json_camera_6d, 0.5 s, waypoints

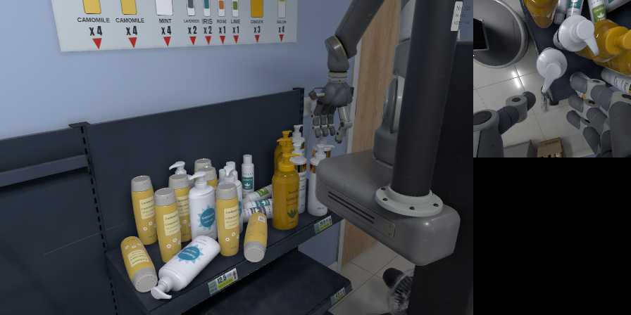R 323 -82 1132, 1 93 37, -36 -35 87, 50, tips 0 -38 175, 30 36 178, 0 36 178, -30 36 178. Base. Camera 601, -3 -94 -33
{"arm": {"position": [0.323, -0.082, 1.132], "rotation": [-0.935, 0.144, -0.325, -0.355, -0.346, 0.868], "gripper": 0.050, "thumb": [0.000, -0.038, 0.175], "index": [0.030, 0.036, 0.178], "middle": [0.000, 0.036, 0.178], "ring": [-0.030, 0.036, 0.178]}, "base": [0.000, 0.000, 0.000]}

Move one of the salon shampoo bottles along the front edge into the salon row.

{"arm": {"position": [0.296, -0.069, 1.118], "rotation": [-0.992, 0.068, -0.101, -0.120, -0.383, 0.916], "gripper": 0.051, "thumb": [0.000, -0.038, 0.176], "index": [0.030, 0.036, 0.178], "middle": [0.000, 0.036, 0.178], "ring": [-0.030, 0.036, 0.178]}, "base": [0.000, 0.000, 0.000]}
